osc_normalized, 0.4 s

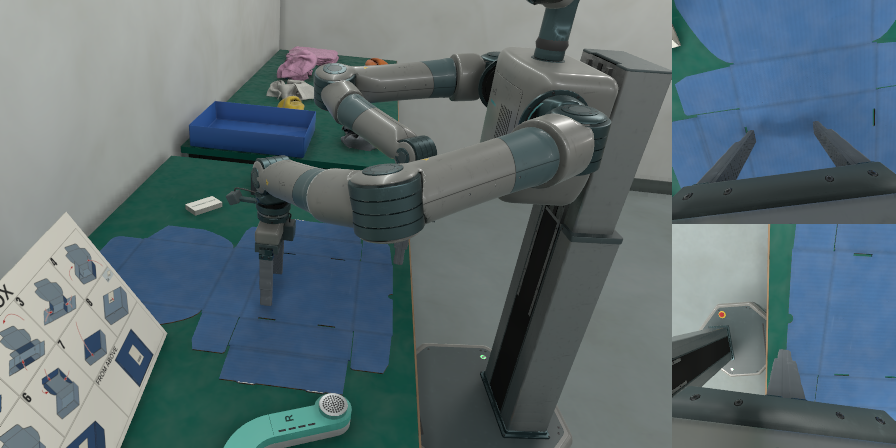R 330 114 69, 0 -1 -100, 98 -21 0, 0. L 617 198 38, 0 0 -100, -12 -99 0, 106. Base. Camera 548 1133 715, -6 -87 -48, -100 2 8

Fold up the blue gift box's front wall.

[-0.028, 0.082, -0.108, 0.002, -0.005, 0.057, 1.00, 0.000, 0.001, -0.003, 0.000, 0.000, 0.000, -0.66, 0.000, 0.000, 0.000]
